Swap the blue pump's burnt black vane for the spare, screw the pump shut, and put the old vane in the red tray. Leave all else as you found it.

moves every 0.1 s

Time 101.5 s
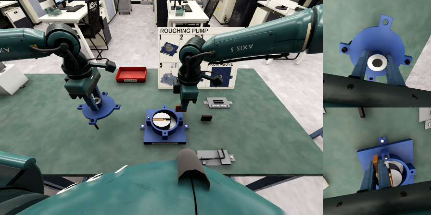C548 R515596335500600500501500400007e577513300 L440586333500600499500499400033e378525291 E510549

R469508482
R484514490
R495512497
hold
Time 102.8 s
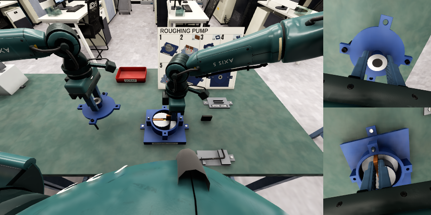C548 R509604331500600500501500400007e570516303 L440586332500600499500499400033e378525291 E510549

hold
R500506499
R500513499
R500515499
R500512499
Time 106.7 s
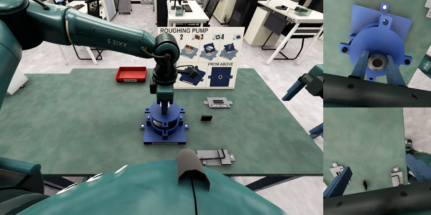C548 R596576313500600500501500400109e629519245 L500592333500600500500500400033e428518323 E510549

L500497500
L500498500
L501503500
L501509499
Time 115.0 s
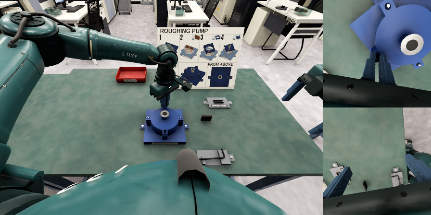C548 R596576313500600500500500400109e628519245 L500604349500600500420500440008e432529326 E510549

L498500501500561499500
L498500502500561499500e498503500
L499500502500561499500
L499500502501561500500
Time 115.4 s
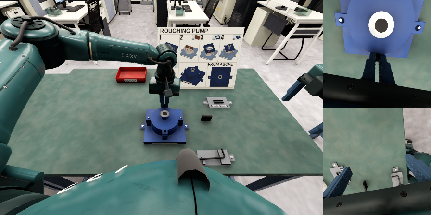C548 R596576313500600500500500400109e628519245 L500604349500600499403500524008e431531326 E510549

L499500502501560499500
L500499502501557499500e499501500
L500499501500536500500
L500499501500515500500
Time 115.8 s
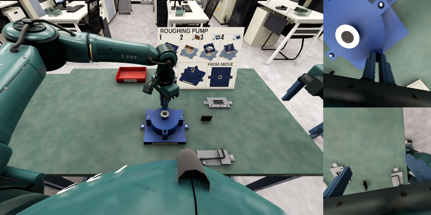C548 R596576313500600500500500400109e628519245 L500604349500600499444500583008e431532326 E510549

hold
hold
L500499501501497500513
L500499501501490500500
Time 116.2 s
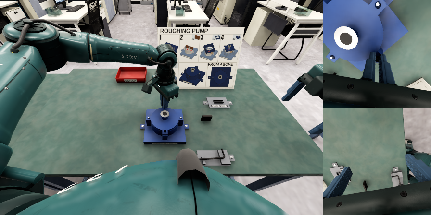C548 R596576313500600500500500400109e628519245 L500604349500600500445500583012e431532326 E510549

L500500500500471500500
L500501500500452500500
L500501500500441501500e502496500
L500500500500440501500
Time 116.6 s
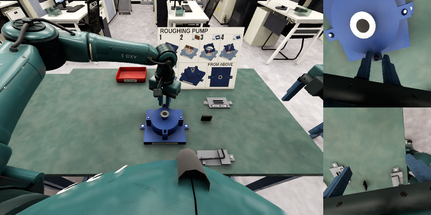C548 R596576313500600500500500400109e628519245 L500604349500600500408500539021e431531326 E510549

L500500499500440501500
L500500499500439500500
L500500500500438500500e500493499
L500500500500440500500
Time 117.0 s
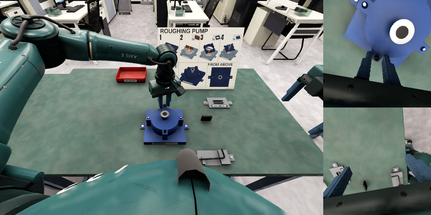C548 R596576313500600500500500400109e628519245 L500605349500600500407500464021e431530325 E510549

L500499500500440501500
L500500500500439501500
L500500500500438501500
L500500500500439500500
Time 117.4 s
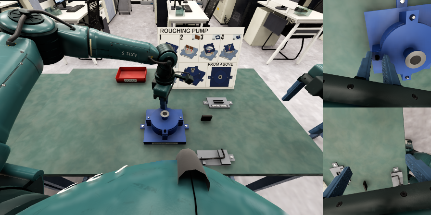C548 R596576313500600500500500400109e628519245 L500604349500600500478500402021e432528325 E510549

L500500500500440500500e502491499
L500500500500439501500
L501499500500439501500
L500500500500439501500
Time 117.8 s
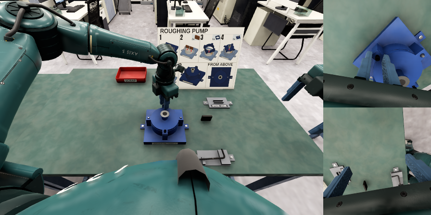C548 R596576313500600500500500400109e628519245 L500604349500600500560500420021e433525325 E510549

L499500500500440501500
L500500500500440501500
L501500500500440501500
L500500500500439501500
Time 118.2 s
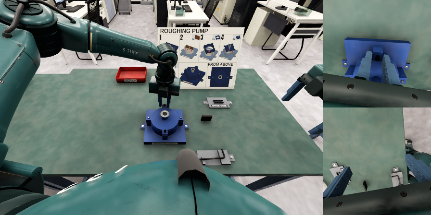C548 R596576313500600500500500400109e628519245 L500604349500600500600500494021e434523325 E510549

L499500500500439501500e504490498
L500500500501440501500
L500500500500439501500
L500500500500438500500
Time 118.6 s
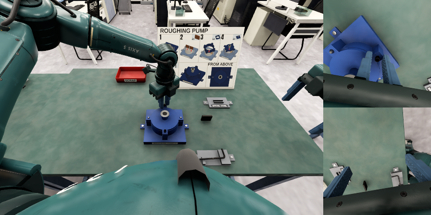C548 R596576313500600500500500400109e628519245 L500604349500600500569500572021e436519324 E510549

L500499500500438500500
L500500500500443501478
L500500500500462501500
L500500500500483500500
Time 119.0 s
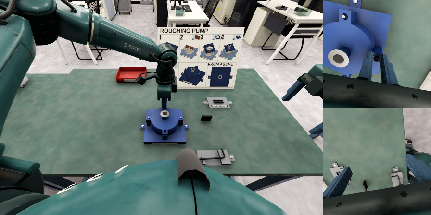C548 R596576313500600500500500400109e628519245 L500604349500600500501500600012e438516323 E510549

hold
hold
hold
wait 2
L500500500500525500500
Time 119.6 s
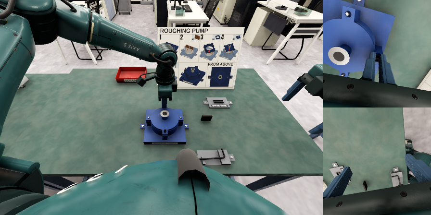C548 R596576313500600500500500400109e628519245 L500604349500600500500500600009e438516323 E510549

L500500500500549500500e497506502
L500500500500561499500
L500500500500561499500
L500500500500562499500
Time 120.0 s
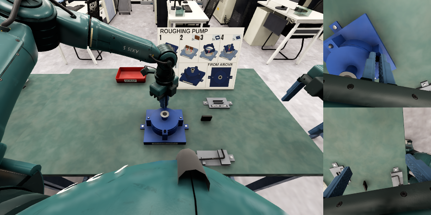C548 R596576313500600500500500400109e628519245 L500605349500600500575500566009e436519324 E510549

L500500499500562500500
L500500499500562499500
L499500499500562499500e497506501
L499500499500562499500
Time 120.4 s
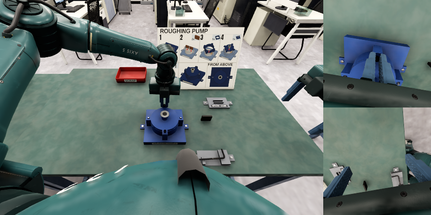C548 R596576313500600500500500400109e628519245 L500604349500600500599500483009e434523325 E510549

L499500499500562500500
L499500499500561500500
L498500499499561500500
L498500499499563500500e497504500
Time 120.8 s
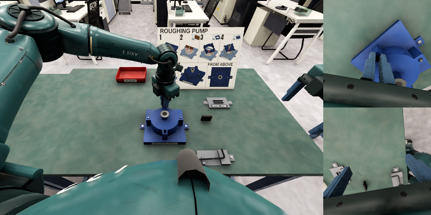C548 R596576313500600500500500400109e628519245 L500604349500600500550500413009e433526325 E510549

L498500500500562500500
L498500500500562500500
L498500500500562499500
L498500500500562499500
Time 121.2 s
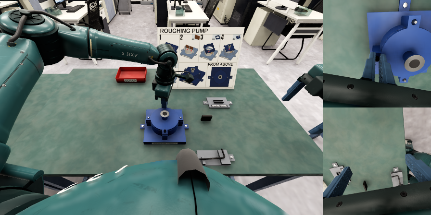C548 R596576313500600500500500400109e628519245 L500604349500600500475500403009e432528325 E510549

L498500501500562500500e499502500
L498500501500561500500
L498500501500562500500
L498500501500561500500
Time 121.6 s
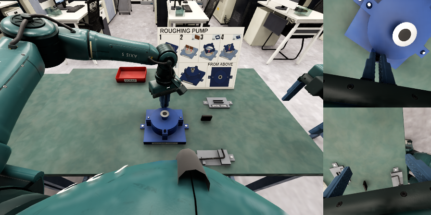C548 R596576313500600500500500400109e628519245 L500604349500600499405500469009e431530326 E510549

L499500501500562499500e499502500
L499500501500561499500
L499500501501561499500
L499500501501562499500
